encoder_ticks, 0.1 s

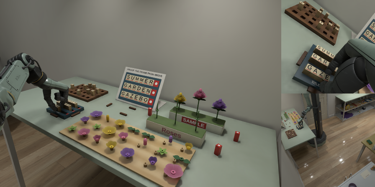R joints -91 -22 124 -29 -78 51, 160 323 42, 0 1 -100, 77 63 1, 5, tips 19 39 148, 21 73 150, 8 54 76, -13 50 68. Torso joints 693. Camera 351 -544 445, 22 90 -38, 97 -23 3
1016,1802,3458,1721,1161,2634,5,19,39,148,21,73,150,8,54,76,-13,50,68,693

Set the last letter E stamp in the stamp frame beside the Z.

1016,1804,3474,1723,1145,2625,9,19,36,148,20,75,150,8,54,76,-13,50,68,693
